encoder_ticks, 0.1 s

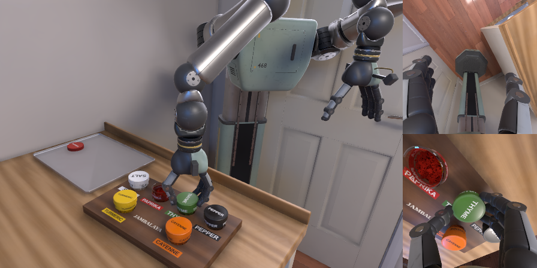R joints 114 -11 133 104 48 13 87, 496 -395 63, 1 0 -100, -6 100 0, 54, tips 0 -38 145, 23 25 146, 0 33 146, -23 25 146. L joints 126 19 -109 105 -75 31 -95, 480 59 275, 0 0 -100, 0 -100 0, 126, tips 0 76 145, 23 -74 147, 0 -74 147, -23 -74 147. Torso joints 794. Base. Camera 1079 -522 502, -89 23 -39, 23 97 5
3342,1922,3567,3235,2592,2201,3039,54,0,-38,145,23,25,146,0,33,146,-23,25,146,3486,2259,813,3243,1194,2406,967,126,0,76,145,23,-74,147,0,-74,147,-23,-74,147,794,0,0,2048

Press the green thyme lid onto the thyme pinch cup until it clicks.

3329,1927,3573,3227,2588,2196,3042,39,0,-14,139,23,13,144,0,21,144,-23,14,143,3486,2255,811,3237,1193,2408,963,126,0,76,145,23,-74,147,0,-74,147,-23,-74,147,793,0,0,2048
